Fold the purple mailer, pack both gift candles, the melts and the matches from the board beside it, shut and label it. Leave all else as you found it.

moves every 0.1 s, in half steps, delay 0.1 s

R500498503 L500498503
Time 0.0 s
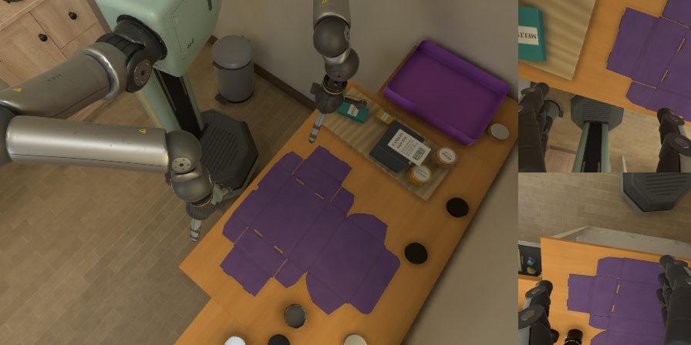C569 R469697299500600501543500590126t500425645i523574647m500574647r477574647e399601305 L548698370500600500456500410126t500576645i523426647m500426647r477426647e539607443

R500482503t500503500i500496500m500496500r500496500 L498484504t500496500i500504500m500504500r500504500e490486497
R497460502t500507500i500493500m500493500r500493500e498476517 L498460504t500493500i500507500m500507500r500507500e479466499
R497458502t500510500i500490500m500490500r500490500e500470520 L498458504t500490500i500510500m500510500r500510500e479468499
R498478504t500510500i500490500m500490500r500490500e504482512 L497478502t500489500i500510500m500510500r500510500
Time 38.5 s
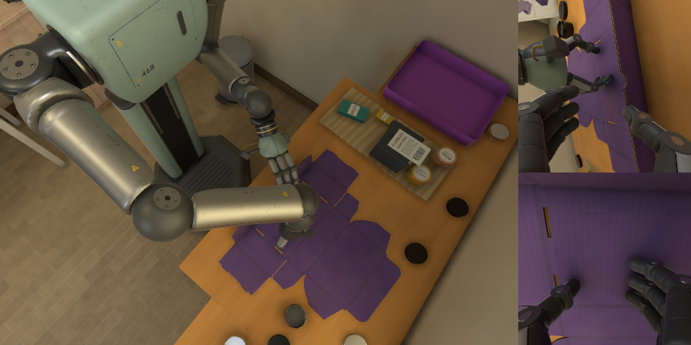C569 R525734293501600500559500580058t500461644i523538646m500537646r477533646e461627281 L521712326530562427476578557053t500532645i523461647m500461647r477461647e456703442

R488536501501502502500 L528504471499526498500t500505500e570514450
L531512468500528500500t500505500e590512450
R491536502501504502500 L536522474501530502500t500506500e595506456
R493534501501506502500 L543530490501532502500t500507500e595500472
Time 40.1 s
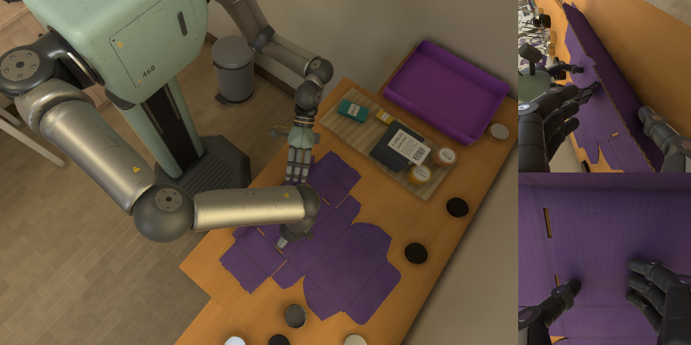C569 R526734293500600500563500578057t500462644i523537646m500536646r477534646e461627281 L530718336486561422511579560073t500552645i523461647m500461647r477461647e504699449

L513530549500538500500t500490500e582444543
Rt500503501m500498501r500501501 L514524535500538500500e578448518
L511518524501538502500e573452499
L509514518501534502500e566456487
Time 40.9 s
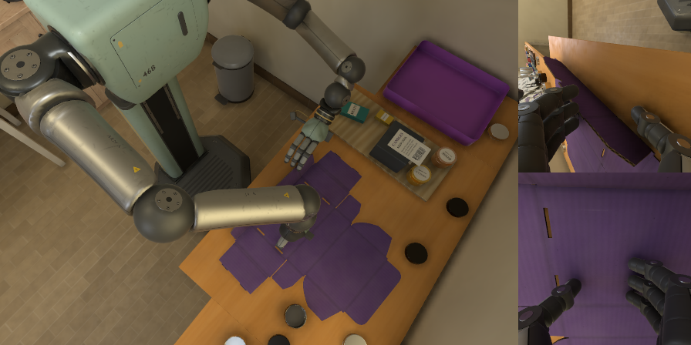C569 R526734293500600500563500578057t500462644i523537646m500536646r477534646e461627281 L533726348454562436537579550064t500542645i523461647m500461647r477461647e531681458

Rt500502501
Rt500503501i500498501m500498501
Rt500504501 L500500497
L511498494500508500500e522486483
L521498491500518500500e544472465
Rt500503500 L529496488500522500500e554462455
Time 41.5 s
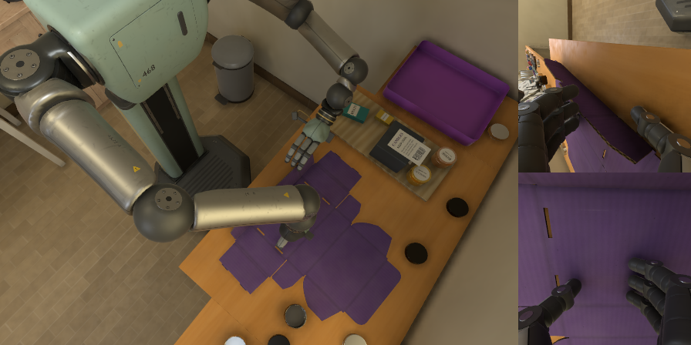C569 R526734293501600500563500578057t500462644i523537646m500536646r477534646e461627281 L534725348451562438539579548063t500542645i523461647m500461647r477461647e533680456

L529496485500522500500e553460451
Rt500502500 L535488473e547460450
L538480458500504500500e543460448
L526478442e536462446
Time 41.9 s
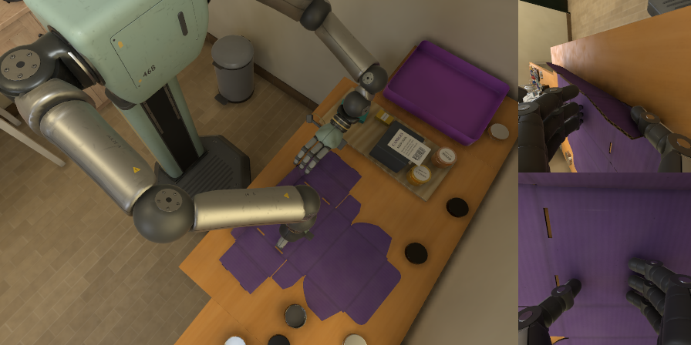C569 R526734293501600500563500578057t500462644i523537646m500536646r477534646e461627281 L541724343444561445544579543063t500542645i523461647m500461647r477461647e544671446

Rt500502501 L511480433e531468445
L488486433e521476453
L471490437e510488461
L453498450t500499500
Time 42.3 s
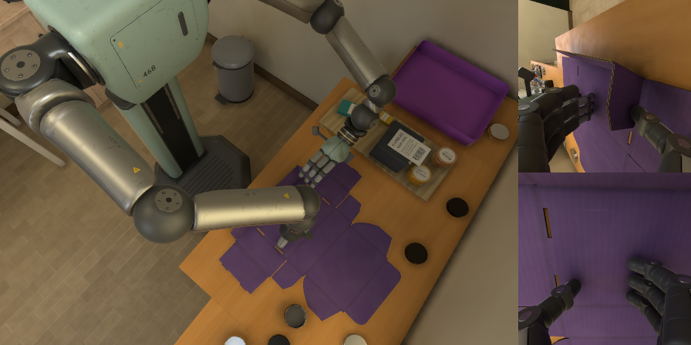C569 R526734293501600500563500578057t500462644i523537646m500536646r477534646e461627281 L542720330443561445544579543064t500542645i523461647m500461647r477461647e550664436

L442506464
L440510481
L444512493500500500500t500498499
L464510500
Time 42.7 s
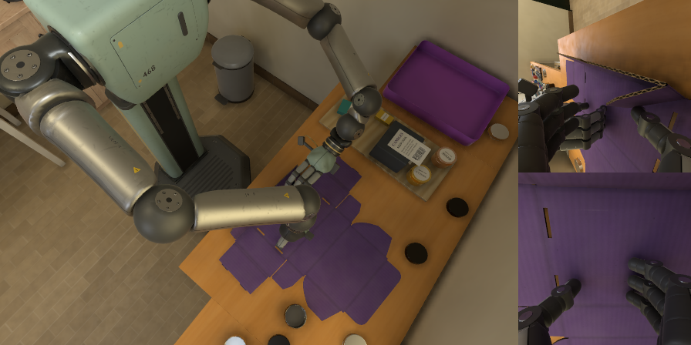C569 R526734293500600500563500578057t500462644i523537646m500536646r477534646e461627281 L531721324444561445544579543064t500542645i523461647m500461647r477461647e549667433

L490504500
L537492489
L578482477
L599480474t500501501
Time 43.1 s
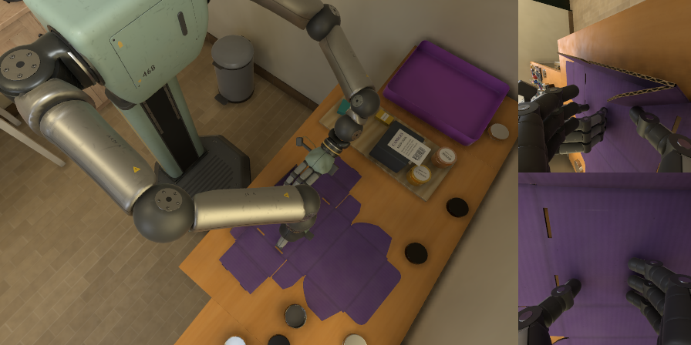C569 R526734293501600500563500578057t500462644i523537646m500536646r477534646e461627281 L533721322444561445544579542062t500540644i523461647m500461647r477461647e548668432

L601484479e526446436
L604494487e527434431
L601502489e521428417
L585504492e510436416
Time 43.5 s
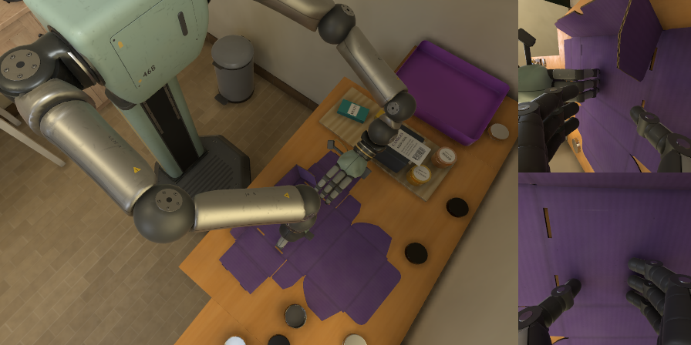C569 R526734293500600500563500578057t500462644i523537646m500536646r477534646e461627281 L555718319443561445544579542063t500541645i523461647m500461647r477461647e554656419

L565506495e498450423
L552510498e486462417
L549510497502498499500e475470410
L551514493e471486424
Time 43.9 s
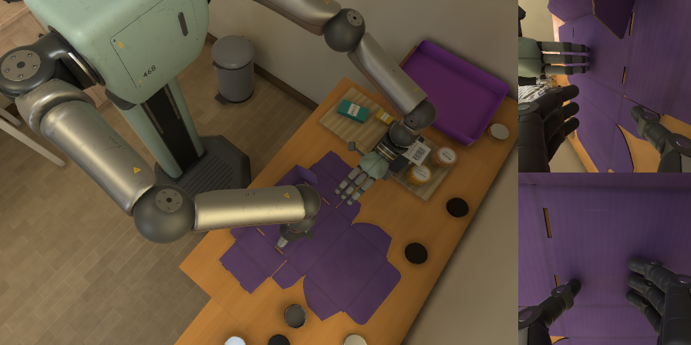C569 R526734293500600500563500578057t500462644i523537646m500536646r477534646e461627281 L569720318443561445544579542063t500541645i523461647m500461647r477461647e554645401

L555522492500498497500
L539528498502500499500
L513534497
L496530498500500500500
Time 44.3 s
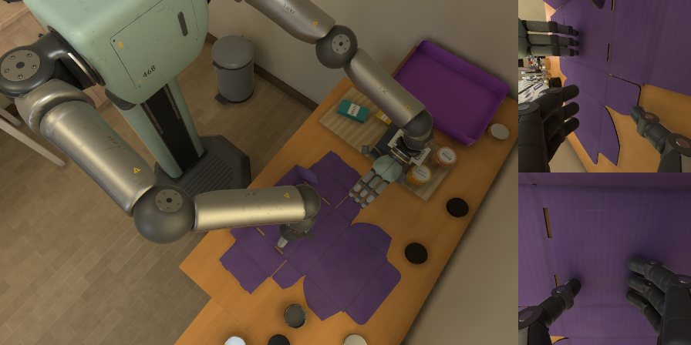C569 R526734293500600500563500578057t500462644i523537646m500536646r477534646e461627281 L579724317443562445544579543063t500541645i523461647m500461647r477461647e548645389

L494516499
hold
Lt500503500
hold
L493504498t500504500
L489504493
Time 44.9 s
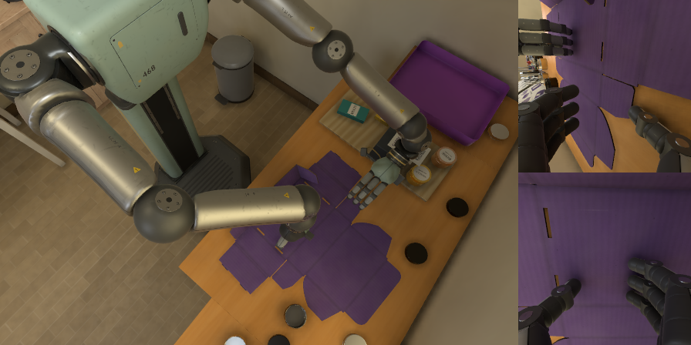C569 R526734293500600500563500578057t500462644i523537646m500536646r477534646e461627281 L579727317444562445544579543060t500539645i523461647m500461647r477461647e547649388

L485504491t500505500
L483504491t500505500
L484504490t500506500
L484504490
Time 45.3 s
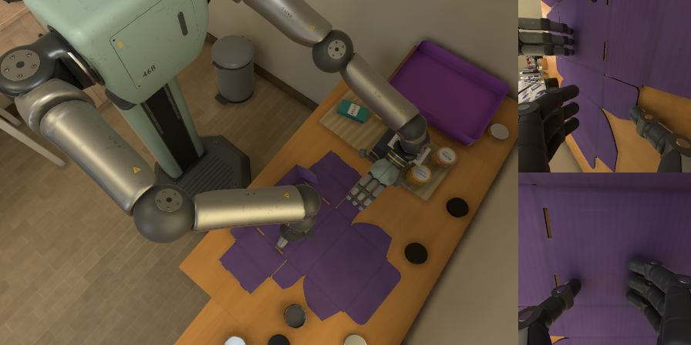C569 R526734293500600500563500578057t500462644i523537646m500536646r477534646e461627281 L578727315444562445545579543061t500540645i523461647m500461647r477461647e547648388

L483500491
L484496492
L487490493
L488486494t500501501e509490508
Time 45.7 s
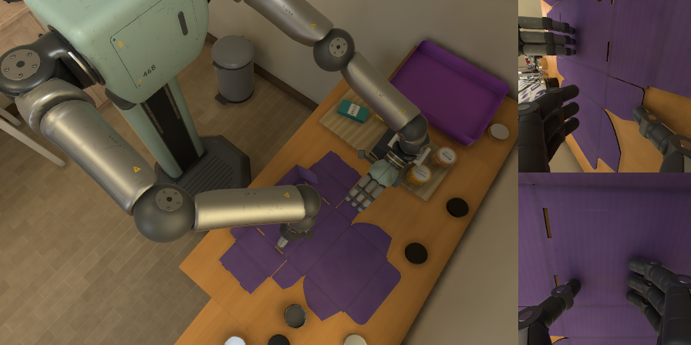C569 R526734293500600500563500578057t500461644i523536646m500536646r477534646e461627281 L577726315444562445545578543066t500544644i523461647m500461647r477461647e547647387

L489484496t500498501
L489482496t500495501
L488482494t500493501
L485480491t500492500
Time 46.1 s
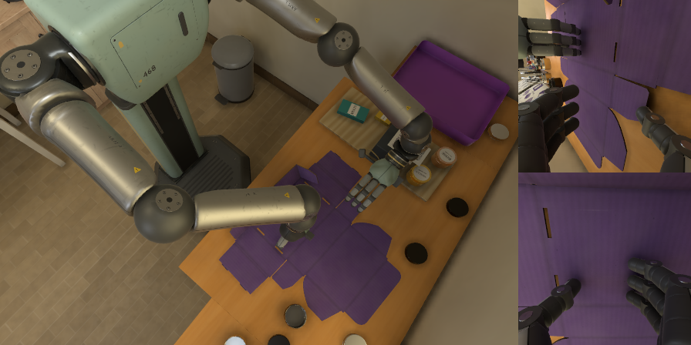C569 R526734293500600500563500578057t500462644i523536646m500536646r477534646e461627281 L576723314444562445545578543070t500548645i523461647m500461647r477461647e549644389

L482476486t500491500
L476472483t500489500
L469472476t500489500
L461472470t500488500
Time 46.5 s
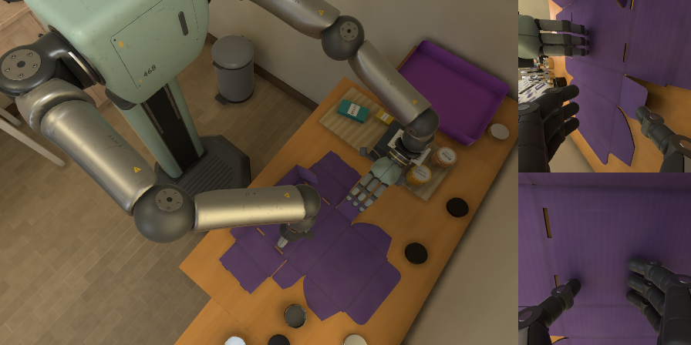C569 R526734293500600500563500578057t500461644i523536646m500536646r477534646e461627281 L575717313445563445545578544068t500547645i523461647m500461647r477461647e551640391

L452478461t500489500
L444488455t500492500
L443502453
L446512454t500505501
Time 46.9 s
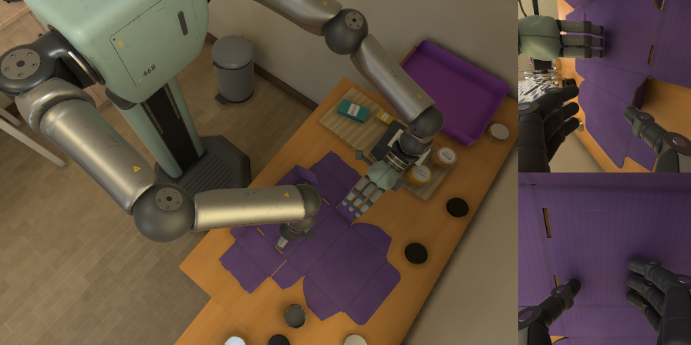C569 R526734293501600500563500577057t500461644i523536646m500535646r477534646e461627281 L568711306444563445545578543053t500531644i523461647m500461647r477461647e552638392

L452524461t500508502
L460534468t500511502
L469544476t500513502
L475550481t500512501
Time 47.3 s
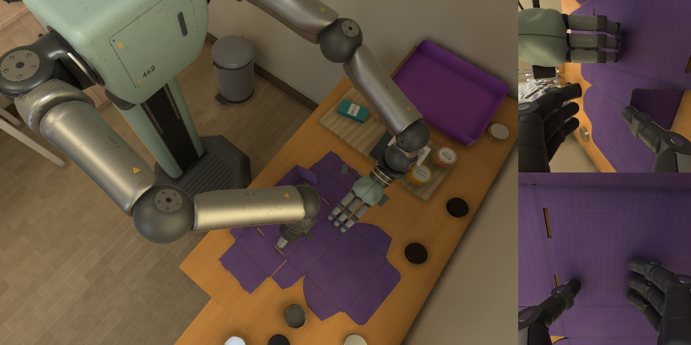C569 R526734293500600500563500577057t500462644i523536646m500536646r477535646e461627281 L559715297444562445545579543055t500533645i523461647m500461647r477461647e550642389

L483540485t500509500
L489522493
L497506500t500504499
hold
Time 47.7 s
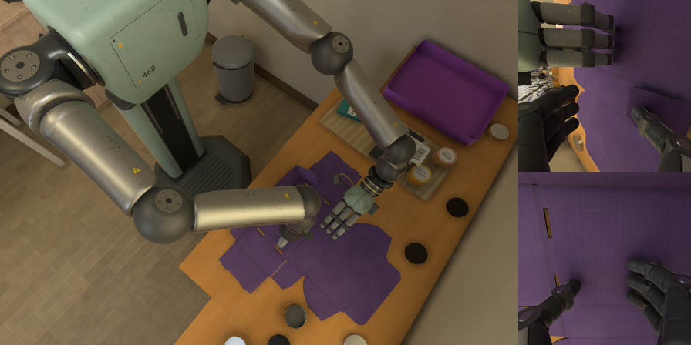C569 R526734293500600500563500577057t500462644i523536646m500536646r477535646e461627281 L555723294443562445544579543065t500544646i523461647m500461647r477461647e545646384

Lt500501499
hold
L497500500t500499500
hold
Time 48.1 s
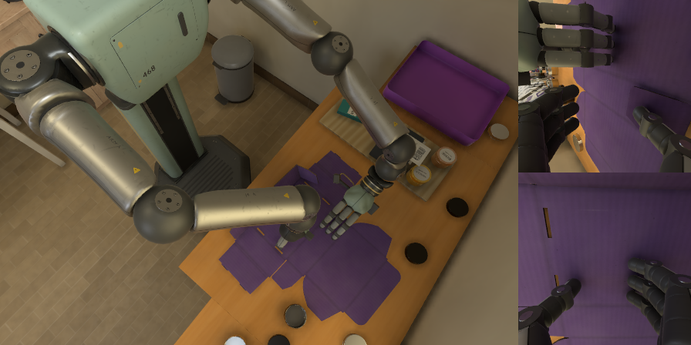C569 R526734293500600500563500577057t500462644i523536646m500536646r477535646e461627281 L556723294443562445544579543066t500545645i523461647m500461647r477461647e545646384

Lt500498500
L494500502
Lt500498500
hold
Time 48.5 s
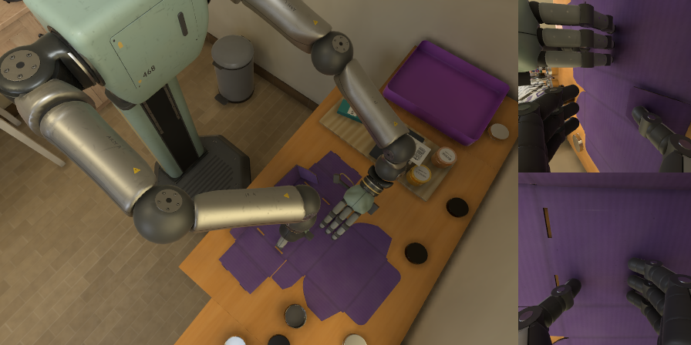C569 R526734293500600500563500577057t500462644i523536646m500536646r477535646e461627281 L555723294444562445544579543065t500543645i523461647m500461647r477461647e546646384

Lt500498500
hold
R489524499502502499500t500503500 Lt500498500i500502500m500502500r500502500
R484494490509510493500t500502500i500500501m500500501r500501500 Lt500499500i500501500m500501500r500501500
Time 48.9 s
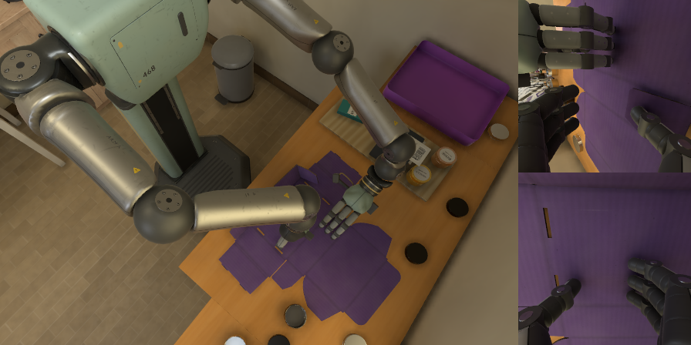C569 R526734293500600500563500577057t500462644i523536646m500536646r477534646e461627281 L555723295443562445544579543063t500542645i523461647m500461647r477461647e546646385

R475460481517516486500t500499501i500501500m500502500r500503500e433478441 L496496501502500499500t500493500i500504500m500504500r500504500
R463442476521516478500t500495501i500503500m500504500r500505500 L486472508509500493500t500486498i500508499m500508499r500508499
R448444479521510478500i500503500 L478442520516500482500t500480496i500511498m500511498r500511498
R434454483523506477500 L478440530520500477500t500502500i500499500m500499500r500499500e532486554
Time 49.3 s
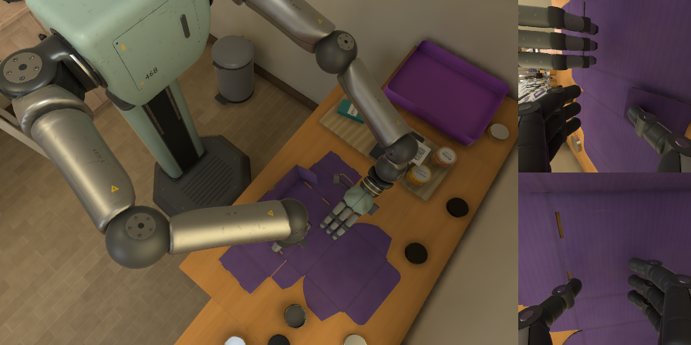C569 R522728289509599510569487571058t500462645i523537647m500537647r477537646e448623269 L555722294445564447546577545054t500536644i523464647m500464647r477464647e548645388

R426464484524502476500 L477464533521500476500t500508502i500496501m500496501r500496501
R417472479524500476500 L475488530523502474500
R416474477523500474500 L474504525522502473500
R417476481525500473500 L474510523522500473500
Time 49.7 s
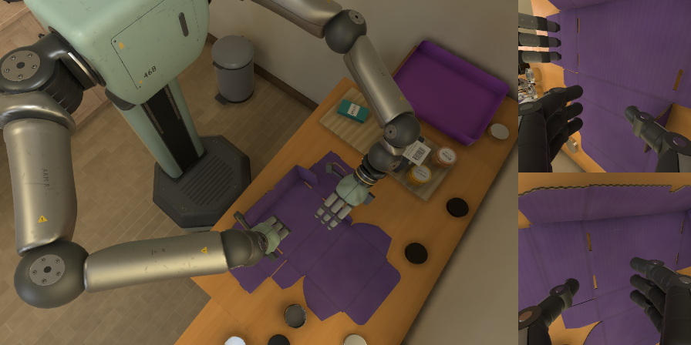C569 R507720285527593526567463565063t500459645i523539647m500539647r477539646e418623256 L551713301459581459559558556053t500535645i523465647m500465647r477465647e554643399

R418478486525498473500 L474514525522498473500t500501500e503476488
R420490502524498476500 L474516523520498474500e500472480
R425504521524500476500 L475518520519500472500e491484466
R434522542524500476500 L473520511521500471500e481488454
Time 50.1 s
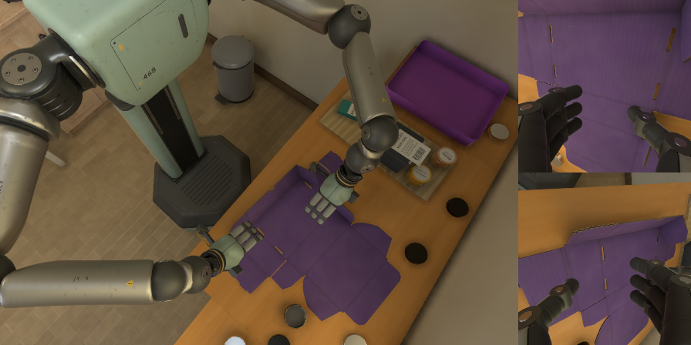C569 R490715283543580542557440556063t500459645i523539647m500539647r477539646e388626255 L546717306477593472568536564055t500537645i523464647m500464647r477464647e555639399

R443536557524500476500 L472524507521498471500e477478442
R484542558518500481500 L472532504519498472500e472474435
R543538545510500490500 L472540504518498471500e465482436
R569520517505500496500 L482552504512498480500e466502447
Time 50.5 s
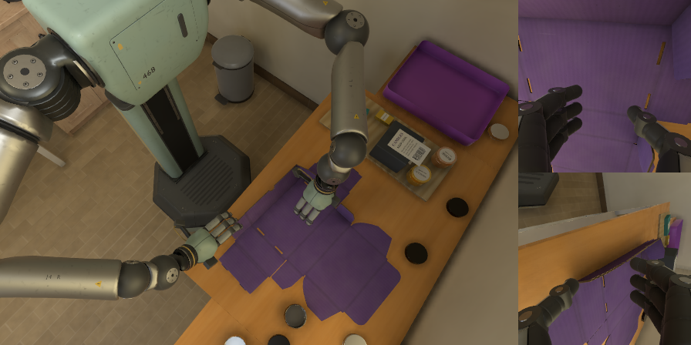C569 R479722293555564554545423544063t500459645i523539647m500539647r477539646e374632258 L541722307498599487572511569055t500537645i523464647m500464647r477464647e551634388

R564492481 L495558504505498491500
R557478473 L498554504
R561476488e557496491 L498540504
R565484508 L501536507i500497502
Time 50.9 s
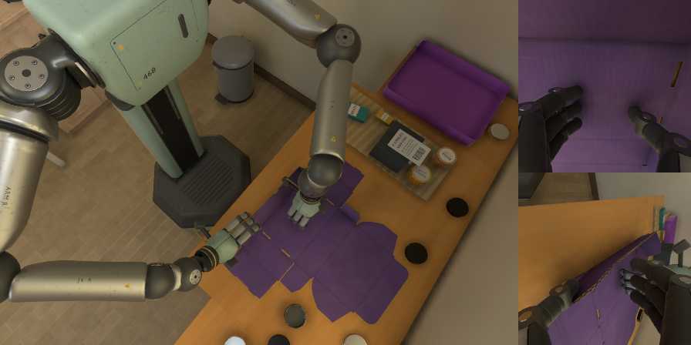C569 R493722292556561555544421543064t500458645i523539647m500539647r477539646e386636256 L538733307507599492572500570055t500537645i523467645m500464647r477464647e546636381

R567490524t500501500 Li500496503
R558498538 Li500495503
R544504549t500502500 Li500494504m500498500
R526510559
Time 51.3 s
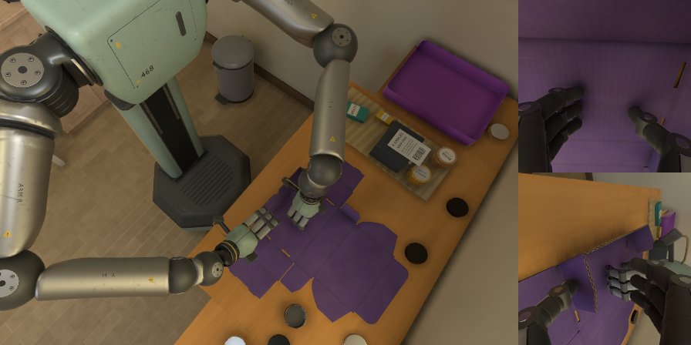C569 R506720296556562555544421543064t500458645i523539647m500539647r477539646e398637256 L538733307506599492572501570055t500538645i523467644m500465646r477464647e546637380

R511512560 Li500493505
R502510542t500502500 Li500492505m500498501
hold
R507494474 Li500491505
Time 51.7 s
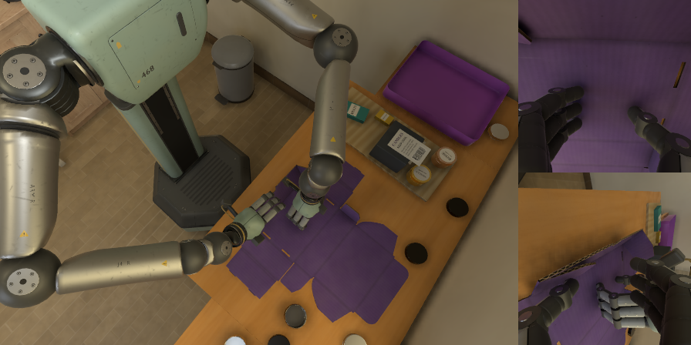C569 R509722307556562555544421543063t500459645i523539647m500539647r477539646e402640257 L538733307506600492572501570056t500538645i523467644m500464646r477464647e546637380

R519484430e509480495 Li500490505
R522480402e513472495
R515482396t500499500 Li500489505
R509490394 Lt500500501i500488505
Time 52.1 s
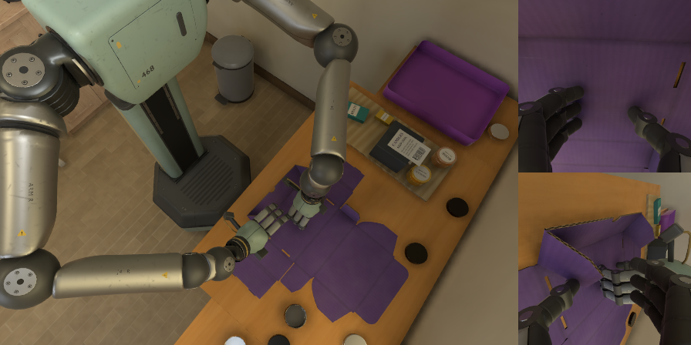C569 R512719295556561555544421543062t500460645i523539647m500539647r477539646e403637256 L538733307505600492572502570056t500538645i523467645m500464647r477464647e546637381

R506498394 Li500487505
R505508397 Lm500501500
R505516397 Li500486505
R504522411 Li500485505
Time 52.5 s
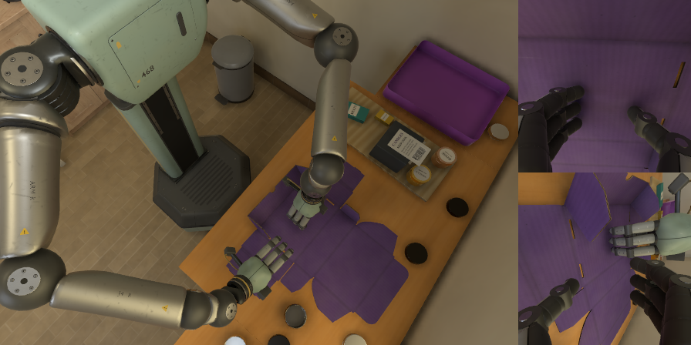C569 R513719272556561555544421543063t500459645i523539647m500539647r477539646e407635256 L538733307505600492572502570057t500538645i523467646m500463647r477464647e546637381

R503530432 Li500484505
R505536461
R507534487 Li500483504
R504524499 Li500482504
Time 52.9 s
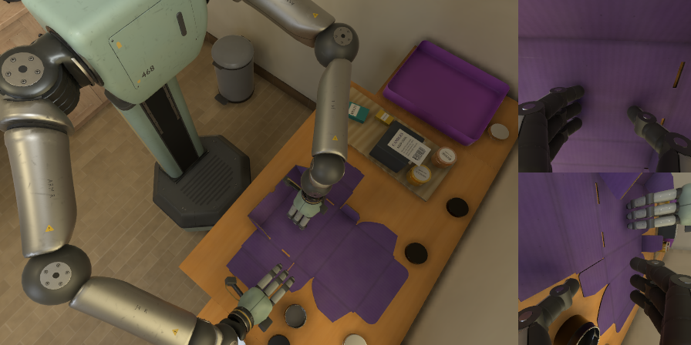C569 R514725257556561555544421542063t500459645i523539647m500539647r477539646e416638258 L538733307504600492572503570056t500537645i523467646m500464647r477464647e546637381

R501512502
Li500481504
Rt500498500 Li500480503
hold
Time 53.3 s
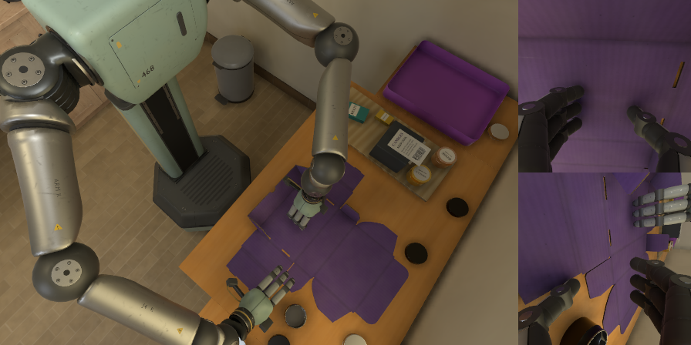C569 R514728256556561555544421543061t500460645i523539647m500539647r477539646e418640259 L539733307504600492572503570055t500537645i523467646m500464647r477464647e546637381

R520498497500496500500 Lt500501500i500479503
R545492490500490500500t500497501
R547498491500490500500 Lt500502500i500479503
R526512497t500499500 Li500478503
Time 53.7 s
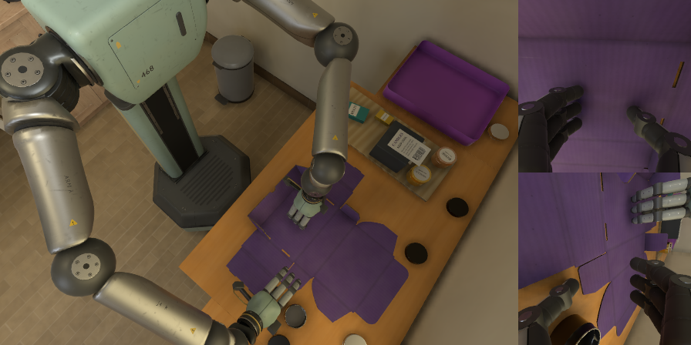C569 R520727255554561558542421545063t500458645i523539647m500539647r477539646e425640261 L539733307504600492572503570055t500537645i523466646m500464647r477464647e546637381

R504516502t500501500
R498508501 Lt500503501i500478503
Rt500498500 Lt500504501
Li500477503
